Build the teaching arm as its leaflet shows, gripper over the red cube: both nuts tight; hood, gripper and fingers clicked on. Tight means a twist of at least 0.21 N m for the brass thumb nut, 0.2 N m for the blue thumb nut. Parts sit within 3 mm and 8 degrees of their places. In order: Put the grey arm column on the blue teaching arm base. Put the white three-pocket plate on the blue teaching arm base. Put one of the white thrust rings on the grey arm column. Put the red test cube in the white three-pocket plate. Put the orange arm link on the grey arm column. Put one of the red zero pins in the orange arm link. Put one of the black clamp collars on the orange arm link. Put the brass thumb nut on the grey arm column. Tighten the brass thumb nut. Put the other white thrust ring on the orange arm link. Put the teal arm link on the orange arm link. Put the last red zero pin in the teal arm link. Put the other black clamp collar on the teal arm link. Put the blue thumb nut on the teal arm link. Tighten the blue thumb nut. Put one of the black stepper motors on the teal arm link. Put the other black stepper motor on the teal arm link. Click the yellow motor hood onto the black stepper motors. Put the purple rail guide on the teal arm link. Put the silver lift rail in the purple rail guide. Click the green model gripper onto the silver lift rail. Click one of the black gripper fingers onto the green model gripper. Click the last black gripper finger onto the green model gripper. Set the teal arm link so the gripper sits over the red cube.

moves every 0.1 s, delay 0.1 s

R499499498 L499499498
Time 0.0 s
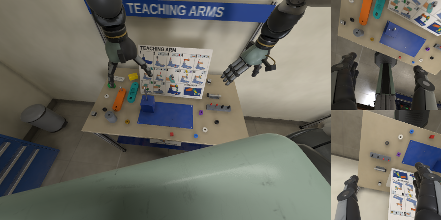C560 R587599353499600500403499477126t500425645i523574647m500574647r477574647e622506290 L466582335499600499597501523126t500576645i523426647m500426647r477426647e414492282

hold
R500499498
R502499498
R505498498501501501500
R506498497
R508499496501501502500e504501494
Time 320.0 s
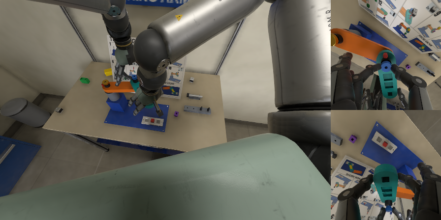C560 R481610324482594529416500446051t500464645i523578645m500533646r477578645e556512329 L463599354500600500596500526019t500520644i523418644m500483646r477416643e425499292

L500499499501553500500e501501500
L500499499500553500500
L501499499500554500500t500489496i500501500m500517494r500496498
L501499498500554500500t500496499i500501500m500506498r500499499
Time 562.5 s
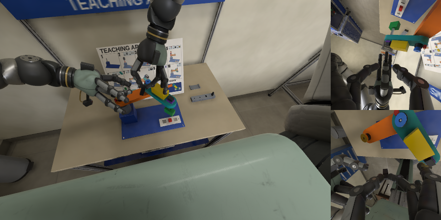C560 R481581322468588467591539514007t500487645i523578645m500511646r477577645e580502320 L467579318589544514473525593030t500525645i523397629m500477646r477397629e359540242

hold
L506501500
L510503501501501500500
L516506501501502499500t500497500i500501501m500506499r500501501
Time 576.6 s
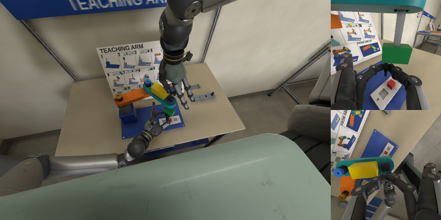C560 R505594325499600498577499437000t500491644i523591638m500506646r477594636e577496317 L501641326555513583583504444004t500512645i523415643m500491646r477422645e391612255

hold
hold
L501499499
hold
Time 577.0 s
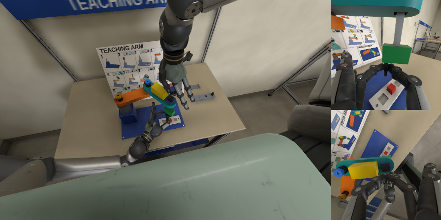C560 R505594325499600498577499437000t500491644i523591638m500506646r477594636e577496316 L502641327555504583583503444004t500512645i523415643m500491646r477422645e392614254

hold
hold
R501503499
R501506499501499500500 L500499499
R501509498501498500500
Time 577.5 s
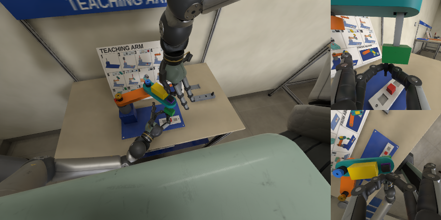C560 R505595325499600498577499437000t500491644i523591638m500506646r477594636e577496317 L502641327555504583583503444004t500512645i523415643m500491646r477422645e392614254

R501511498501498500500m500496498
R501510498
R501507498
R500504499
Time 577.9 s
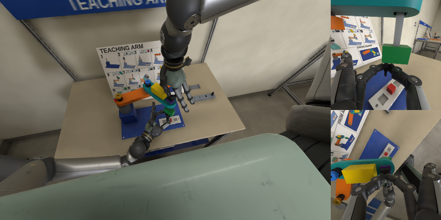C560 R506599325499600499579500438000t500491644i523591638m500505646r477594636e576498318 L502641327555504583583503444004t500512645i523415643m500491646r477422645e392614254

R500503499
R500502499
hold
Rt500506498m500491496
Rt500510496i500503498m500485493r500499500
Rt500513494i500501499m500480489r500498501 Lt500485493i500495497m500522488r500499500
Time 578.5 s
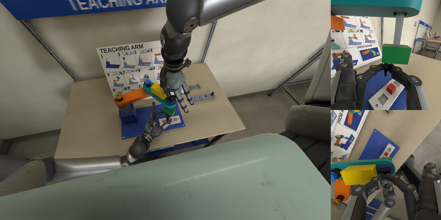C560 R505600325499600499579500438000t500491644i523591638m500505646r477594636e576499319 L502641327555504583583503444004t500512645i523415643m500491646r477422645e392614254

R501501498t500521488m500468479 L500498499t500476487m500535477r500498499
R501502498t500528482i500499501m500460468r500500499 Lt500471482m500541469
R501504498t500528482i500496503m500459467r500501499 L500497499r500501500
R501505498i500494504m500459468 L501496499m500541469
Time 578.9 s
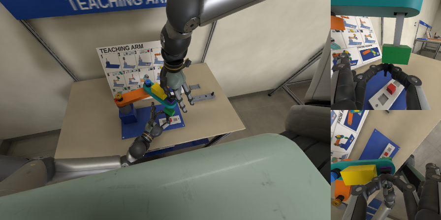C560 R505600325499600499579500438000t500493643i523592638m500504645r477588641e576499319 L502641327555504583583503444002t500511644i523411640m500491646r477421644e392614254

R501506499i500497502r500502499 L501495499
R501507499t500527483 L500494499i500501500m500542469
R501508499500500499500i500499500 L500493499
L501493500
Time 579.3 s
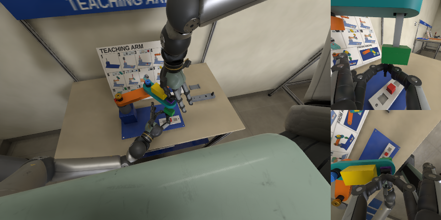C560 R505600325498600499579501438000t500494643i523588641m500504645r477587641e576499319 L502640327555505583583503444002t500510644i523411640m500491646r477422645e392614254

R501509498i500498501 L501493500i500504502
R501509498i500496502 Li500506503
Ri500495502
Ri500496502 Li500505503
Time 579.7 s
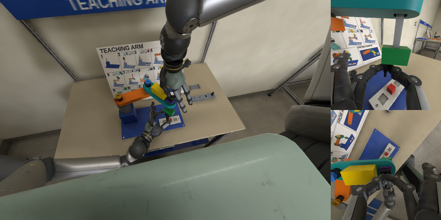C560 R505600325499600499579501438000t500494643i523585642m500504645r477589640e576499319 L502640327555505583583503444002t500510644i523415642m500491646r477422645e392614254

Ri500496502 Li500505502
Ri500496502
hold
hold
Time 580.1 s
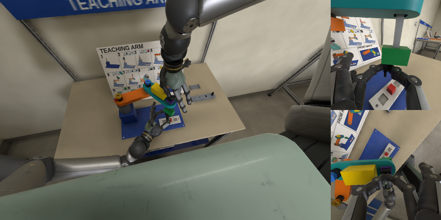C560 R505600325499600499579500438000t500494643i523579645m500504645r477589640e576499319 L502640327555505583583503445002t500510644i523422645m500491646r477422645e392614254

L501494499502500499500
L501495499503500499500
L501495499504501499500
hold
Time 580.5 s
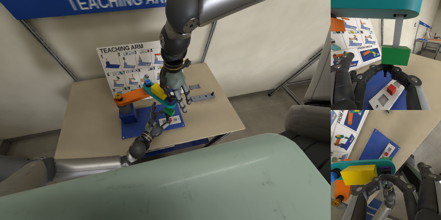C560 R505600325499600499579501438000t500494643i523578645m500504645r477589640e576499319 L502640327555503583583504445002t500510644i523422645m500491646r477422645e392615253

L500494499502500499500
hold
hold
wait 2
R501507499 L501496499
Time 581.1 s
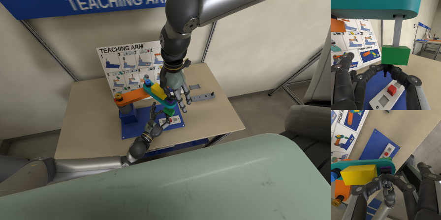C560 R505600325499600499579500438000t500494643i523578645m500504645r477589640e576499319 L502640327556501583583505444002t500510644i523422645m500491646r477422645e393615253

R501505499 L500498499
R501504498
R501502498 L500499498
R501501498 L500500498
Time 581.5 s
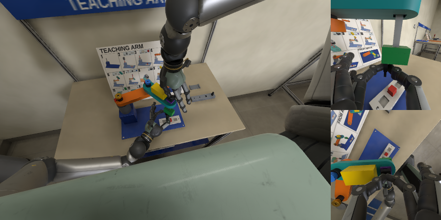C560 R505600325499600499579500438000t500494643i523578645m500504645r477589640e576499319 L502640327556500583583504444002t500510644i523422645m500491646r477422645e393615253

L500502498
hold
R501501499
hold
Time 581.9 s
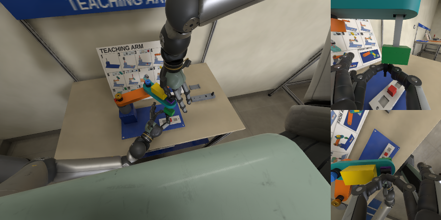C560 R506600325499600499579500438000t500494643i523578645m500504645r477589640e576499319 L502640327556500583583504444002t500510644i523422645m500491646r477422645e393615253

hold
hold
hold
hold
L500501499
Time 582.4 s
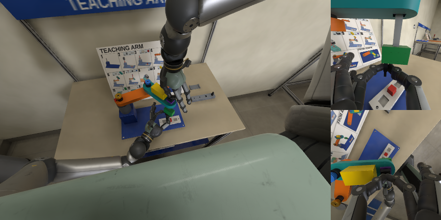C560 R506600325499600499579500438000t500494643i523578645m500504645r477589640e576499319 L502640327556500583583505444002t500510644i523422645m500491646r477422645e393615253

hold
hold
Rt500522487i500495502m500465475r500497502 Le499502496
Rt500516491i500493503m500473483r500494503 Le500507483
Rt500510495i500493503m500481490r500493504 Le501511471
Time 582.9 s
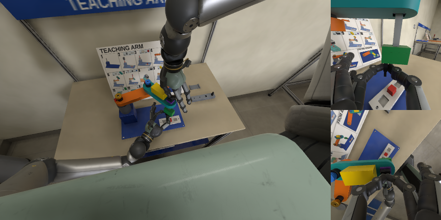C560 R506600325499600499579500438000t500494643i523577646m500504646r477588640e576499319 L502640327556500583583505444002t500510644i523422645m500491646r477422645e393615252

Rt500503498i500493503m500491496r500495503 Le503513467
Rt500498500i500498500m500499500r500497502 L500501498e505513467
Rt500510494i500508496m500483490r500504497 Le507512467
Rt500522487i500512494m500468477r500509494 Le509511468
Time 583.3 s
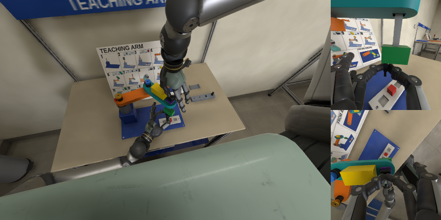C560 R506600325499600499579500438000t500492644i523569649m500505646r477582644e576499319 L502640327556500583583504445002t500510644i523422645m500491646r477422645e394621239

Rt500528482i500510496m500460467r500508495 Le511511468
Ri500504499m500461468r500507496 Le514510469
Ri500499501 Le517509469
Rr500502499 Le519509470
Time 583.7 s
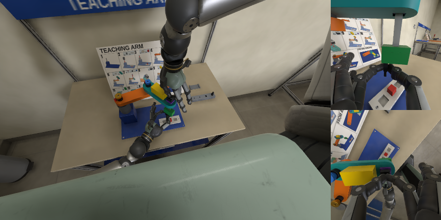C560 R506600325499600499579500438000t500494642i523581644m500504645r477587641e576499320 L501640327555500583583505445002t500510644i523422645m500491646r477422645e400626225

Rt500526484 L501501499e522509470
Rm500460469 Le524508471
Rt500527484i500499500m500459468 Le527507472
Le529506474
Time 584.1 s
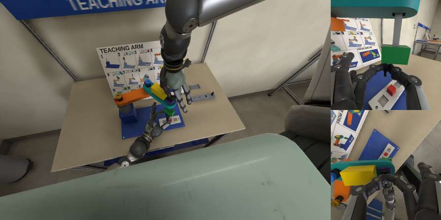C560 R506600325499600499579500438000t500494642i523579645m500504645r477588640e576499320 L501641327555500583583505445002t500510644i523422645m500491646r477422645e409629212

Rt500524485i500496501m500462471r500499501 L501500499e531505475
Rt500518489i500493503m500469479r500496502 Le534504477
Rt500512493i500493503m500477486r500494503 Le537503479
Rt500505497i500493503m500486493r500494503 Le539502481
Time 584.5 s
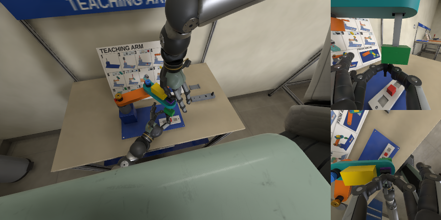C560 R506600325499600499579500438000t500495643i523575646m500505646r477586642e576499320 L501641327555500583583505445002t500510644i523422645m500491646r477422645e423632201

Rt500499499i500493502m500496498r500493504 Le541501484
Rt500497500i500504498m500500499r500498501 L501500499500501500500e542499487
Ri500513495r500504497 Le543498491
Ri500517493r500509494 Le544496493
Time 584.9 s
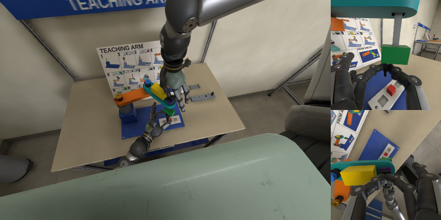C560 R506600325499600499579500438000t500491643i523568649m500505646r477579645e576499320 L501641327556500583583505445002t500510644i523422645m500491646r477422645e440632194

Ri500514493m500499500r500507495 Le544495497
Rt500494501i500524484m500505502r500520486 Lt500475485m500539473e544493500
Rt500498501m500501502 Lt500488494m500520490e532495502
Rr500513490 Lt500501500m500501500
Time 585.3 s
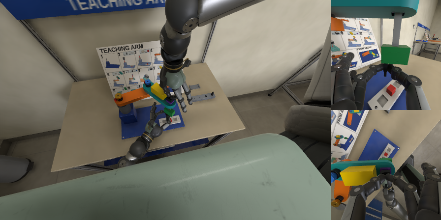C560 R505600325499600499579500438000t500489643i523588640m500506646r477590639e576499320 L501641327556500583583505444002t500510644i523422645m500491646r477422645e459629192

Rt500500501i500505496m500499501 Lm500499500
Rt500501501 Lt500501500
Rt500502501 Lm500500499
Rt500503500 Lt500502500i500498499m500499499r500498499
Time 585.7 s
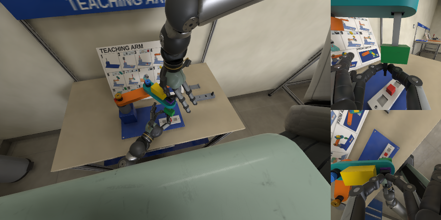C560 R506600325499600499579500438000t500488645i523603629m500505646r477602629e576499320 L501641327556500583583505444007t500512644i523422645m500488647r477422645e463629192

Rt500504500m500500501 Lt500506500i500494497m500495499r500494497
Rt500504500 Lt500508501i500487493m500493500r500485492
Rt500509496i500499501m500486493r500498502 Lt500506501i500486492r500483490
Rt500520489i500496503m500470481r500495504 Li500487492m500497501
Rt500529480i500493506m500459466r500494505 Li500489492r500490492
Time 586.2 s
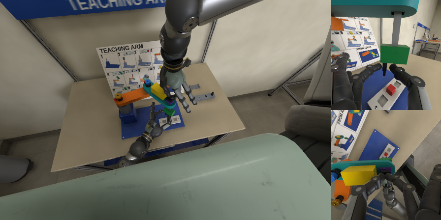C560 R505600325499600499579500438000t500490645i523603629m500504646r477602629e576499320 L501641327556500583583505444019t500518645i523411639m500482646r477410638e463629192

Rm500461468r500494505 Lt500501500i500491493r500492494
Rt500528482i500494505r500494505 Li500493495m500501500
Ri500494505r500493505
Ri500493505r500493505
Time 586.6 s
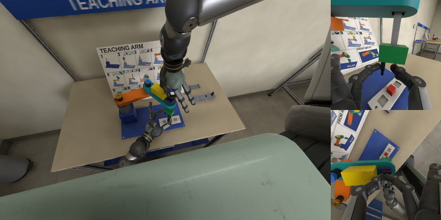C560 R505600325499600499579500438000t500492644i523596635m500502645r477596635e576499319 L501641327556500583583505444021t500520645i523400631m500481647r477398630e463629192

Rr500493504
Rr500493504 L498499496
Ri500497502r500493504 L496499492
Ri500497502r500493504 L491499486500500501500
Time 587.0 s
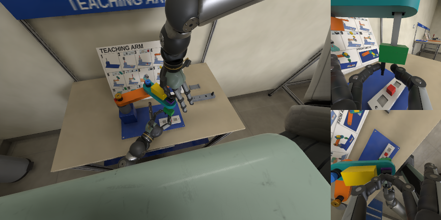C560 R505600325499600499579500438000t500492644i523590639m500502645r477587640e576499319 L501641326556500583583505444021t500520645i523398629m500481647r477398629e462629192

Rr500493504 L487499481
L486499479502501507500
L487499480505502515500
L487499481507504521500
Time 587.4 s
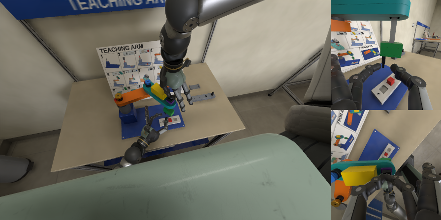C560 R505600325499600499579500438000t500492644i523587641m500502645r477580645e576499320 L496640319556502583582509444021t500520645i523398629m500481647r477398629e459626185

L486498481508505525500
L485496482509507527500
L483493484510509529500
L482489489511510530500e467500501
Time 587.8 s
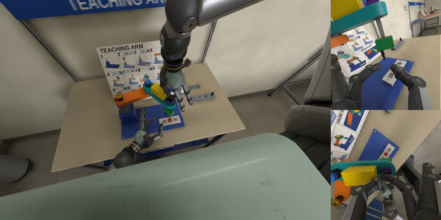C560 R505600325499600499579500438000t500492644i523587641m500502645r477579645e576499320 L490640311559514579568544441021t500520645i523398629m500481647r477398629e448624179

L482485495511511531500e465503509
L483484499511513530500e459506518
L484484500512515530500e453507527
L484483502512516529500
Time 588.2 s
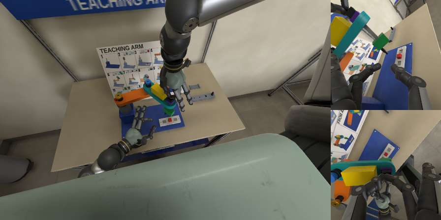C560 R505600326499600499579500438000t500492644i523587641m500502645r477578645e576499320 L483635308562530572529577443021t500520645i523398629m500482647r477398629e432625182

L486483503512517528500
L487484503511517526500
L488485503510517524500e456496551
L490486504510517522500e493509553
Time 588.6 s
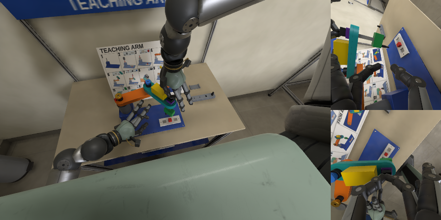C560 R506600325499600499579500438000t500492644i523587641m500502645r477578645e576499320 L476628309563545564479588458021t500520645i523398629m500482647r477398629e409626199

L491488504509516519500e517517553
L493489504508516517500e495503551
L493488504508518518500e458480550
L490486503509521520500e439461552
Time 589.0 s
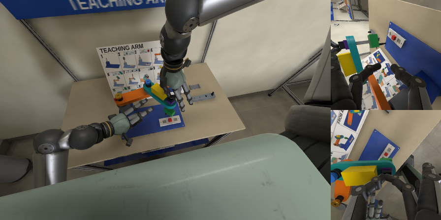C560 R505600325499600499579500438000t500492644i523587641m500502645r477578645e576499319 L471623311562556555445581480021t500520645i523398629m500482647r477398629e406629220

L488485504510524521500e440450552
L487484505510526521500e450445548
L488483506510527520500e461445543
L489483506510528519500e470446537
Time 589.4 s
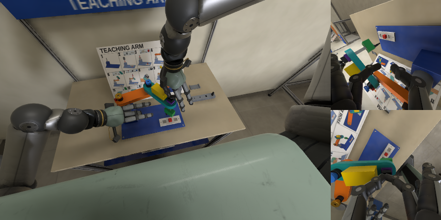C560 R506600325500600499579500438000t500492644i523587641m500502645r477578645e576499319 L466618313559568543421559514021t500520645i523398629m500482647r477398629e381609241

L488483506510529518500e477447533
L488483506509529517500e483449530
L487482506508530516500e486449526
L487482507508531514500e491450522
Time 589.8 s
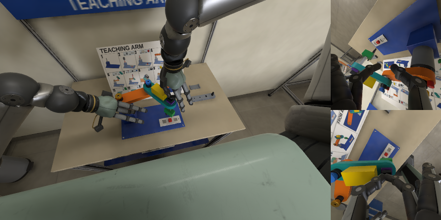C560 R506600325499600499579500438000t500492644i523587641m500502645r477578645e576499319 L460611315554579530423531556021t500520645i523398629m500482647r477398629e370585255

L486481508508532513500e494451519
L486480507507532512500e498451519
L487481507506530510500e500455514
L487482507505526508500e502459512
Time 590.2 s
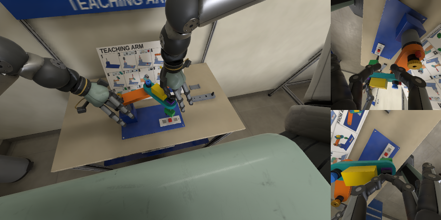C560 R506600325499600499579500438000t500492644i523587641m500502645r477578645e576499319 L453603318548587514455510589021t500520645i523398629m500482647r477398629e367563263

L489484506504522506500e502463509
L491487504503518505500e504469507
L492489503502514504500e504476506
L494491502502510502500e503485503
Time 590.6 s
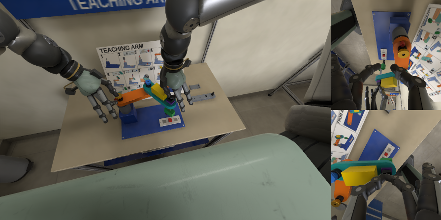C560 R506600325499600499579500438000t500492644i523587641m500502645r477578645e576499319 L448597320542591504487502599021t500520645i523398629m500482647r477398629e368547267

L497495501501506501500e502491502
Re498498499
hold
hold
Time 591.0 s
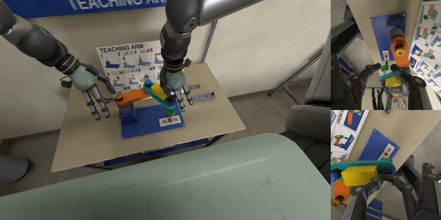C560 R506600325499600499579500438000t500492644i523587641m500502645r477578645e576498319 L446594321541591501498500600021t500520645i523398629m500482647r477398629e368542267

L501499499
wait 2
L502498499
L503498499
hold
